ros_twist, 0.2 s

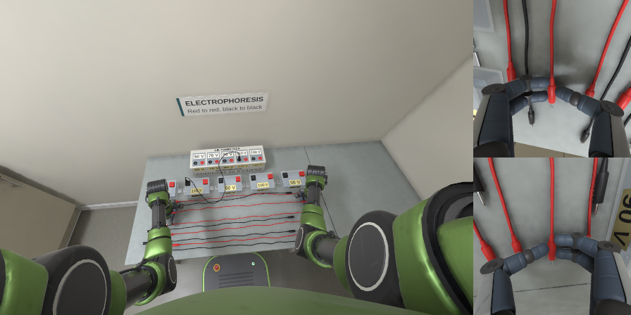R 396 -403 826, 6 0 -100, 100 0 6, 7, tips 0 -13 128, 12 11 130, -12 11 130. L 401 302 827, 12 0 -99, -99 -2 -12, 7, tips 0 13 128, 12 -12 130, -12 -12 130. Base. Camera 105 -7 1774, 54 -5 -84, -9 -100 0

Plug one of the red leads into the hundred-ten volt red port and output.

right_twist: {linear: {x: -0.005, y: -0.002, z: 0.040}, angular: {x: -0.02, y: -0.11, z: 0.00}}
right_gripper: {position: 0.000}
right_thumb: {thumb_x: 0.000, thumb_y: -0.002, thumb_z: 0.005}
right_index: {index_x: 0.000, index_y: 0.007, index_z: 0.000}
right_middle: {middle_x: 0.000, middle_y: 0.006, middle_z: 0.000}
left_twist: {linear: {x: -0.004, y: 0.000, z: 0.042}, angular: {x: 0.00, y: -0.14, z: 0.00}}
left_gripper: {position: 0.000}
left_thumb: {thumb_x: 0.000, thumb_y: 0.000, thumb_z: 0.000}
left_index: {index_x: 0.000, index_y: 0.000, index_z: 0.000}
left_middle: {middle_x: 0.000, middle_y: 0.000, middle_z: 0.000}
cmd_vel: {linear: {x: 0.000, y: 0.000}, angular: {z: 0.00}}
